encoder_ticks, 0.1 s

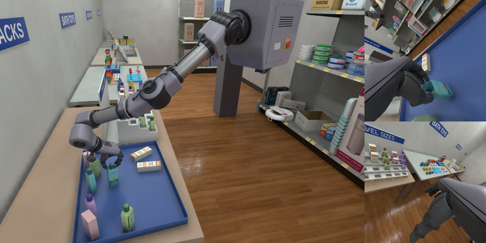R joints 24 37 132 -142 110 -155, 433 -248 468, 0 0 -100, 100 0 0, 96, tips 15 -12 123, 26 105 124, 5 106 125, -16 106 122, -40 102 103. L joints 13 48 39 84 -92 -150, 299 598 116, 24 -5 -97, 18 98 0, 31, tips 15 -23 125, 22 -68 126, 5 -69 126, -11 -40 66, -27 -38 59. Torso joints 756. Base. Camera -492 954 742, 63 -63 -44, -70 -72 3
2315,2468,3546,437,3300,286,96,15,-12,123,26,105,124,5,106,125,-16,106,122,-40,102,103,2201,2596,2488,3001,1006,344,31,15,-23,125,22,-68,126,5,-69,126,-11,-40,66,-27,-38,59,756,0,0,2048

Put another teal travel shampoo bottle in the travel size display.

2315,2468,3546,438,3300,286,96,15,-12,123,26,105,124,5,106,125,-16,106,122,-40,102,103,2200,2597,2490,3001,1006,346,20,15,-28,125,21,-61,126,5,-64,125,-11,-40,66,-27,-38,59,756,0,0,2048
